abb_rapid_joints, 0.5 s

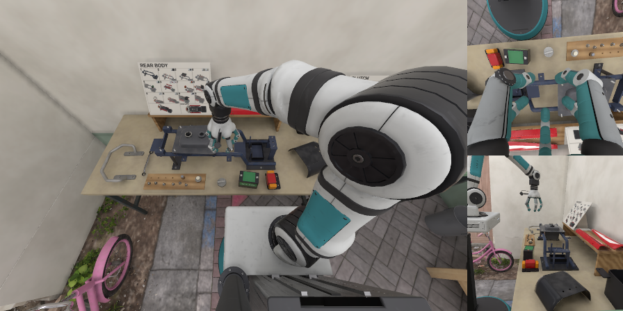R joints -33 3 117 0 59 1, 422 234 366, 1 1 -100, 85 52 1, 64, tips 0 -40 147, 38 -12 147, 24 32 147, -23 32 147, -38 -12 147. Torso joints 713. Base. Head 0 57. Camera 11 188 906, 54 0 -84, 0 -100 0
MoveAbsJ [-32.5,3.4,117.2,0.4,58.7,0.7], vmax, fine, tool0;
g_MoveTo 63.9;
Set_thumb [0.0,-40.3,146.9];
Set_index [38.1,-12.2,146.6];
Set_middle [23.7,32.1,146.6];
Set_ring [-23.1,32.3,146.8];
Set_little [-37.9,-12.2,146.6];
Set_torso [713.2];
Set_base [0.0,0.0,0.0];
Set_head [0.1,57.0];

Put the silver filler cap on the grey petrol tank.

MoveAbsJ [-35.0,15.5,124.2,0.4,39.9,-33.4], vmax, fine, tool0;
g_MoveTo 63.8;
Set_thumb [0.0,-40.0,147.1];
Set_index [38.2,-12.3,146.3];
Set_middle [24.0,32.4,147.0];
Set_ring [-23.3,32.2,146.5];
Set_little [-38.0,-12.4,146.3];
Set_base [0.1,0.2,0.0];
